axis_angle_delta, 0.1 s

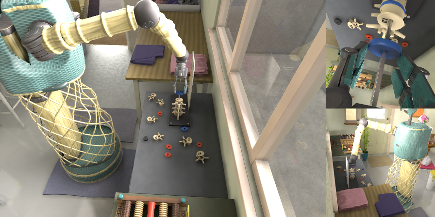R 768 -230 263, -16 -63 -76, 97 -25 -1, 51. Base. Camera 462 -1223 1171, 13 68 -72, 98 -19 0

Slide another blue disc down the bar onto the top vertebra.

position: -0.1 0.0 -3.6; rotation: 0.50 -0.66 0.56 0.3; gripper: 4.7
base: 0.0 0.0 0.0
